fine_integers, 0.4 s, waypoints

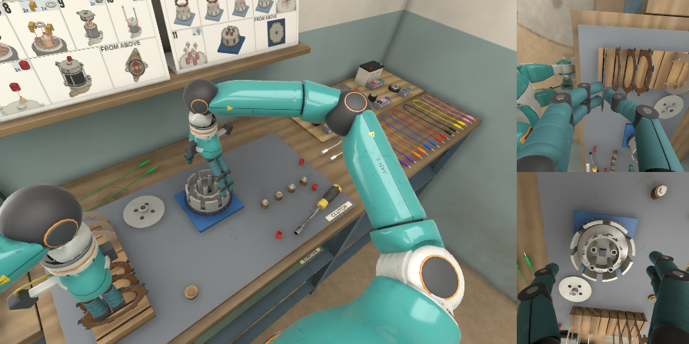R 577 -102 142, 1 -1 -100, -98 -19 0, 126, tips 0 -74 145, 12 73 146, -12 73 146. L 389 196 187, 0 0 -100, 100 1 0, 0, tips 0 9 145, 12 -7 147, -12 -7 147. Base. Camera 130 133 692, 50 -47 -73, -60 -79 9
57735,-10194,14154,24227,-19918,215,12610,0,-7407,14503,1152,7339,14636,-1151,7302,14643,38887,19620,18689,-22100,-22288,-14,0,0,882,14516,1152,-701,14652,-1151,-707,14653,0,0,0

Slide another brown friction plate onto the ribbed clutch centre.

57719,-10241,14124,24229,-19925,210,12608,0,-7530,14507,1152,7446,14646,-1151,7405,14654,39739,15376,24781,-23064,-21808,72,0,0,212,14185,1152,-180,14391,-1151,-114,14423,0,-2,0
